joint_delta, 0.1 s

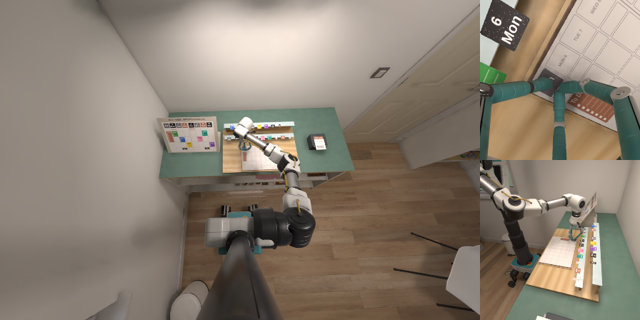R joints 54 16 -69 74 59 -92 -129, 593 -53 43, -11 0 -99, -99 -3 11, 7, tips 0 -18 199, 5 2 199, -5 2 199. Torso joints 494. Base. Camera 32 -7 1194, 38 -1 -93, -2 -100 0

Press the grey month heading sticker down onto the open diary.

R498499498497504499499498t500498501i498499500m503500499 B500500500
